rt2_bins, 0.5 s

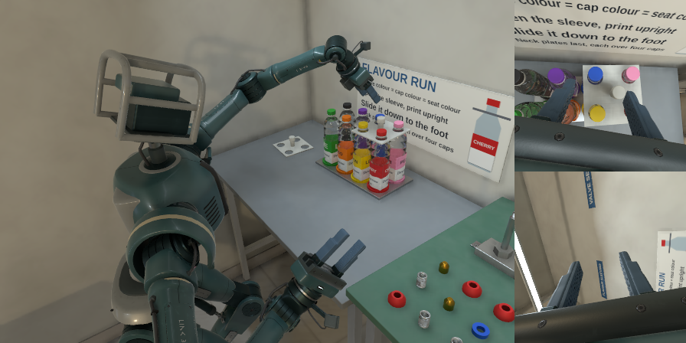R 411 -275 255, 75 17 64, 62 14 -77, 50. L 668 289 315, 56 12 -82, 20 -98 -1, 65. Base. Camera 224 -805 788, 4 85 -53, 98 -12 -13

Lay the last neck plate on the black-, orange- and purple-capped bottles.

0 128 128 128 128 128 128 139 90 205 138 128 128 130 103 128 128 128
